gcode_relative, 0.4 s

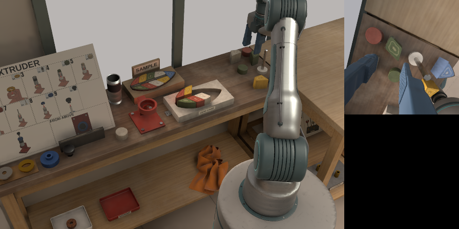R 420 -561 89, -1 2 -100, -96 26 1, 48. Base. Camera -193 740 1049, 45 -56 -69, -77 -64 2

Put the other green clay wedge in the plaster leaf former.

G91 G1 X1.9 Y-23.8 Z-8.5 A-0.2 B-0.2 C0.3 S48.2
